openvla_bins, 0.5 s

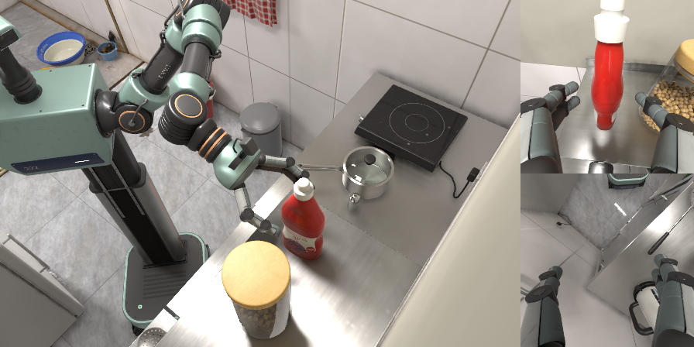R -710 528 988, 7 57 82, 99 -13 1, 126, tips 0 -75 146, 12 74 147, -12 74 147. L 49 56 731, 77 64 3, -57 70 -43, 81, tips 0 50 146, 12 -48 147, -12 -48 147. Camera 2272, -7 -57 -82

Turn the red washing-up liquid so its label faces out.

128 128 128 128 128 128 255 128 128 128 128 128 128 128 128 128 139 136 128 128 128 128 99 128 119 128 128 142 128 128 142 128
